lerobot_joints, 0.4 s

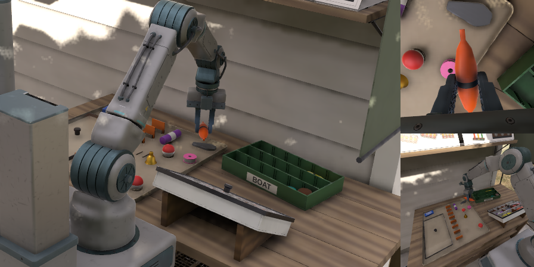R joints -7 40 9 85 -7 56 -19, 626 129 106, -1 0 -100, 60 -80 0, 27. Torso joints 477. Base. Camera -867 -868 895, 76 51 -41, 58 -81 7
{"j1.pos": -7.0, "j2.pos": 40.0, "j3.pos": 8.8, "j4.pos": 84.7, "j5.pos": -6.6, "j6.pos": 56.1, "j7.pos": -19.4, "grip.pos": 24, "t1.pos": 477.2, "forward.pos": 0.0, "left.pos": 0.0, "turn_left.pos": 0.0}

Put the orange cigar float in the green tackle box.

{"j1.pos": 5.1, "j2.pos": 49.0, "j3.pos": 14.0, "j4.pos": 69.3, "j5.pos": -11.6, "j6.pos": 63.0, "j7.pos": -52.3, "grip.pos": 20, "t1.pos": 477.1, "forward.pos": 0.0, "left.pos": 0.0, "turn_left.pos": 0.0}
